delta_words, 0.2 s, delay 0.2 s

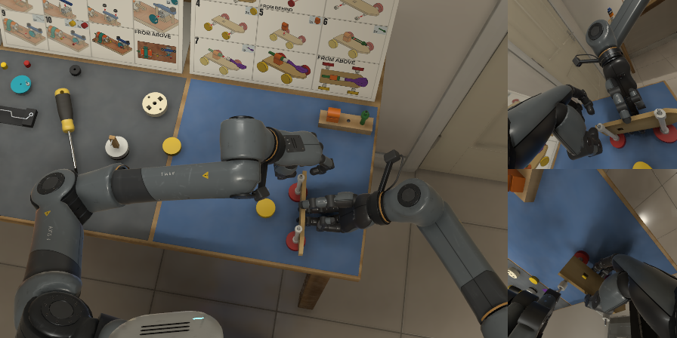R 103 1212 388, -100 1 5, 1 100 -1, 51, tips 16 36 123, 29 103 123, 6 103 124, -13 40 67. L 95 1174 446, 5 100 0, -96 5 -29, 13, tips 17 -26 107, 26 -66 109, 6 -43 74, -13 -40 66. Camera 1289, 0 93 36, 100 0 0

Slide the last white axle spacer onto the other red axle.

R right 0 close 15t503518493i499490502m500491501r500500500 L up 14 near 1 tipaway 0t500500500i500500500m500500500r500500500
